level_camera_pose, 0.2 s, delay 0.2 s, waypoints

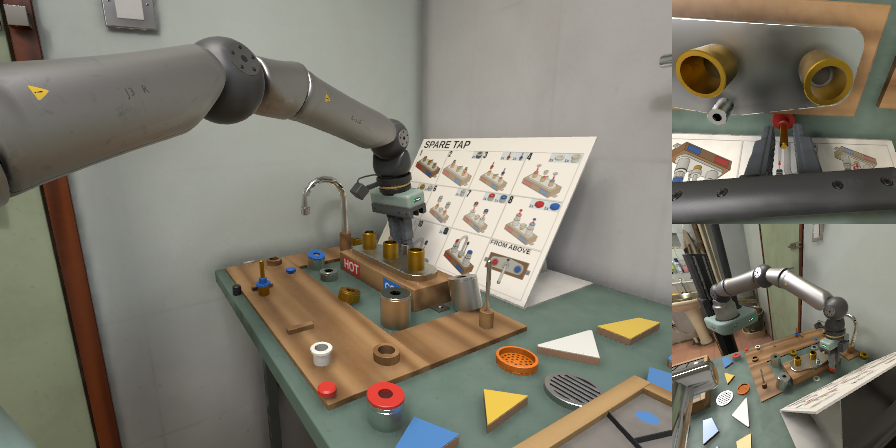R 133 232 776, 14 98 10, -58 0 81, 19. Base. Camera 285, -1 23 97, 100 4 0
R533558444514598510442500581019 B500500500

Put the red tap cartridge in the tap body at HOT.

R533557444514598510442500581000
